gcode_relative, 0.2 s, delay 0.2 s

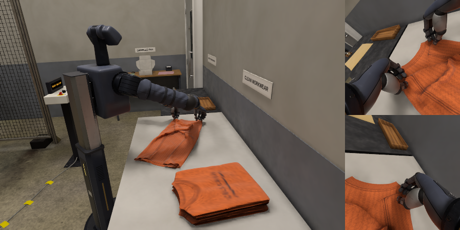R 689 -135 863, 0 14 -99, 100 4 0, 12, tips 15 34 124, 21 60 125, 4 60 125, -12 61 122, -27 63 109. L 597 18 864, 1 -14 -99, -100 -7 0, 12, tips 15 -33 124, 21 -60 125, 4 -60 125, -12 -61 122, -28 -63 109. Base. Camera -505 -1146 1499, 63 69 -36, 72 -69 -5

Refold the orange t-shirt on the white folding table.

T1 G91 G1 X-2.1 Y-1.0 Z-3.4 A-0.5 B0.0 C0.0 S11.7
T2 G91 G1 X-2.0 Y-0.8 Z-4.1 A0.0 B0.0 C0.0 S11.7
